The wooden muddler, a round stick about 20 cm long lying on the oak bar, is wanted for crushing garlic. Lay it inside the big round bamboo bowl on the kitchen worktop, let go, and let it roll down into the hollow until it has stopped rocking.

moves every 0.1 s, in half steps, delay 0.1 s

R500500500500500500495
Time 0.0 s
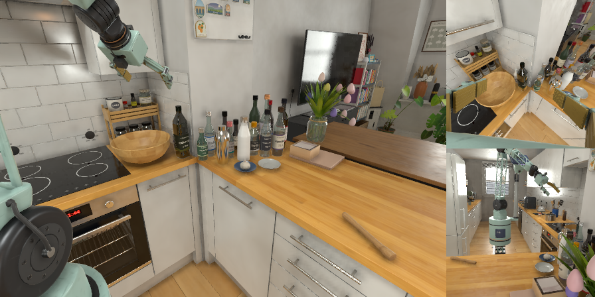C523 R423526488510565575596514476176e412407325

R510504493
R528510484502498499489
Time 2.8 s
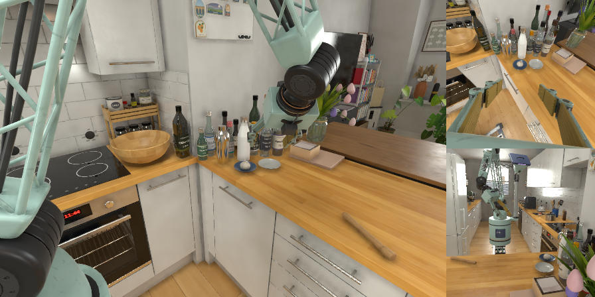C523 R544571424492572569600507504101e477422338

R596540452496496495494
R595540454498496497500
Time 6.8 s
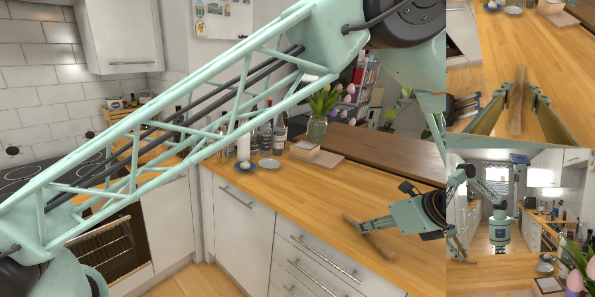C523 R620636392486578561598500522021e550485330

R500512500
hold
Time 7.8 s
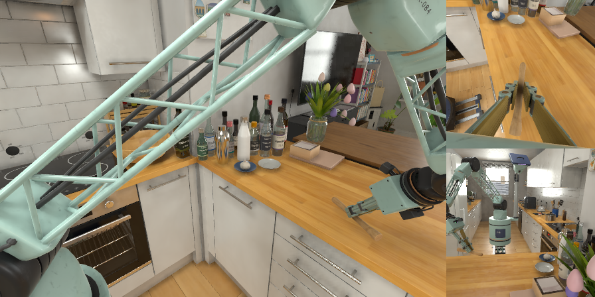C523 R605620401489578561598498521017e536466336

R409452558501494504500
R406458558501494504500
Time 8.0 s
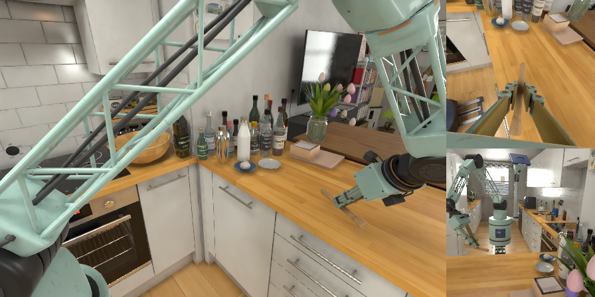C523 R596615407488579561598498522017e529460339

R405460559500494507500
R405462559499492506500
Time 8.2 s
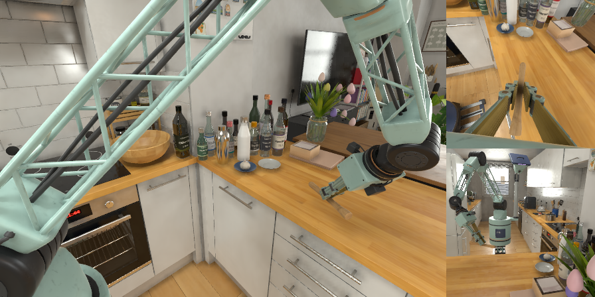C523 R586610413487579560597499523017e523454342

R404466562501492504500
R403470563501494504500
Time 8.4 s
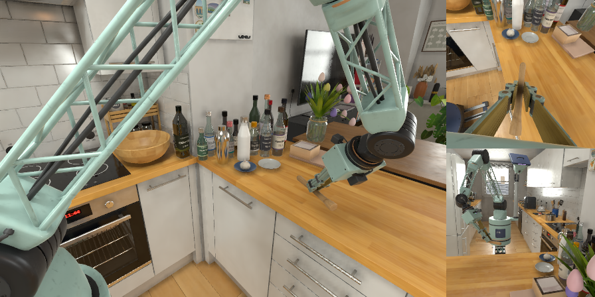C523 R576607419485579560597499525017e517449346

R401472562501494504500
R403474560500494503500
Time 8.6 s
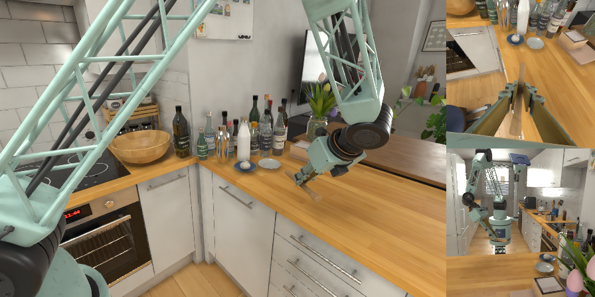C523 R565604426484579560597500526017e510445350

R401474562500494503500
R400476563501494504500
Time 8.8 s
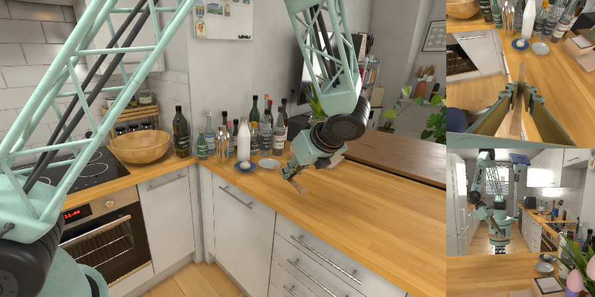C523 R555601432483579559596500527017e504441353

R401478562501492504500
R403480563
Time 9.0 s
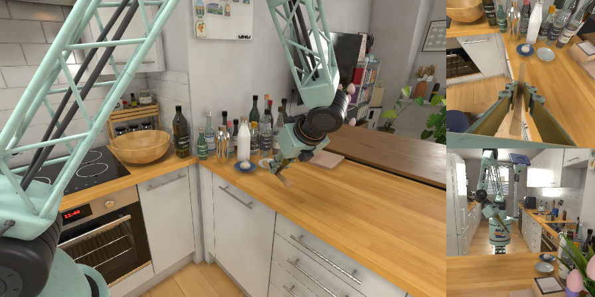C523 R545599438481579558596501529017e497438357

R402480563500494503500
R400484563501494502500
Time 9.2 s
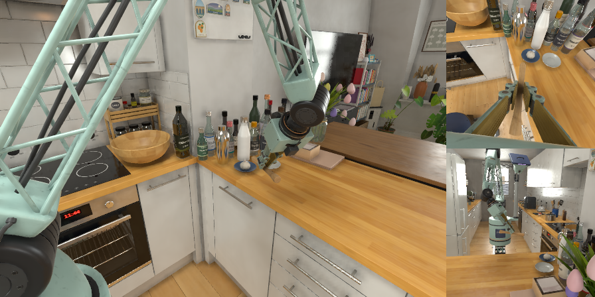C523 R534597445480579558595501531017e491435360

R403484563501494502500
R401484564501494502500
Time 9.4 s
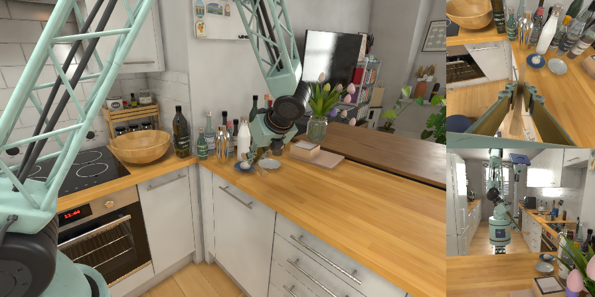C523 R524596451479579557595501532017e485433364

R401486564501494502500
R401486564501494502500
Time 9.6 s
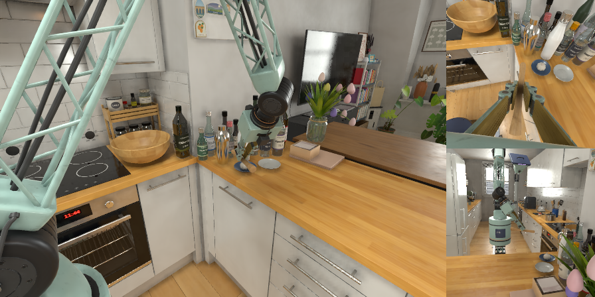C523 R513594458479580557594501534017e478431367

R403488563502494503500
R402488563502494503500
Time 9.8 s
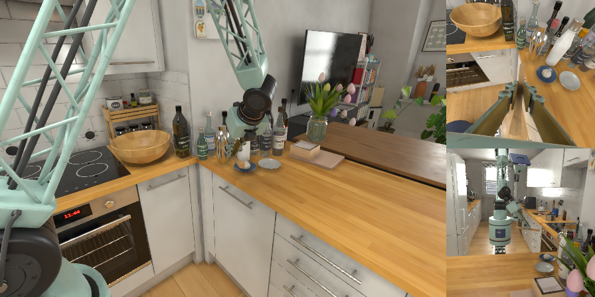C523 R503593464477580556593501536017e472429370

R402488566504494502500
R402490566503494500500
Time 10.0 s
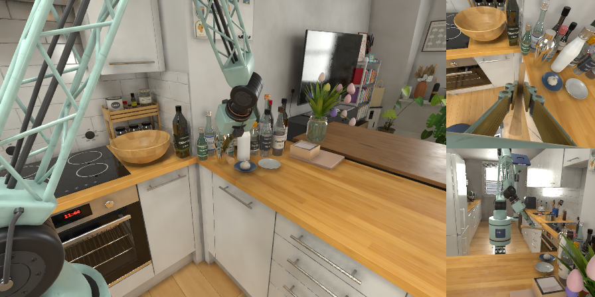C523 R493592471476579556593501537017e467428373

R402492566503494500500
R402492566504494502500
